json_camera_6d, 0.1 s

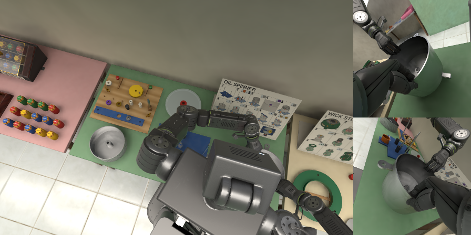R 481 351 1049, -4 36 93, -58 -77 27, 0, tips 14 38 103, 18 46 105, 5 45 105, -10 49 102, -22 51 91. L 364 177 1111, -3 35 93, -50 -82 29, 0, tips 13 -36 104, 18 -44 106, 4 -44 106, -11 -47 101, -23 -50 91. Base. Camera 2055, 3 -36 -93
{"right": {"position": [0.481, 0.351, 1.049], "rotation": [-0.817, 0.527, -0.233, -0.575, -0.771, 0.275], "gripper": 0.000, "thumb": [0.014, 0.038, 0.103], "index": [0.018, 0.046, 0.105], "middle": [0.005, 0.045, 0.105], "ring": [-0.010, 0.049, 0.102], "little": [-0.022, 0.051, 0.091]}, "left": {"position": [0.364, 0.177, 1.111], "rotation": [-0.866, 0.458, -0.200, -0.499, -0.815, 0.294], "gripper": 0.000, "thumb": [0.013, -0.036, 0.104], "index": [0.018, -0.044, 0.106], "middle": [0.004, -0.044, 0.106], "ring": [-0.011, -0.047, 0.101], "little": [-0.023, -0.050, 0.091]}, "base": [0.000, 0.000, 0.000]}

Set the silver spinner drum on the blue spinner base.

{"right": {"position": [0.482, 0.350, 1.044], "rotation": [-0.819, 0.524, -0.235, -0.573, -0.772, 0.275], "gripper": 0.000, "thumb": [0.020, 0.074, 0.074], "index": [0.016, 0.022, 0.091], "middle": [0.004, 0.031, 0.098], "ring": [-0.010, 0.043, 0.100], "little": [-0.023, 0.049, 0.091]}, "left": {"position": [0.364, 0.175, 1.107], "rotation": [-0.861, 0.465, -0.204, -0.507, -0.811, 0.292], "gripper": 0.000, "thumb": [0.020, -0.075, 0.073], "index": [0.015, -0.017, 0.090], "middle": [0.004, -0.029, 0.097], "ring": [-0.010, -0.041, 0.099], "little": [-0.023, -0.049, 0.091]}, "base": [0.000, 0.000, 0.000]}
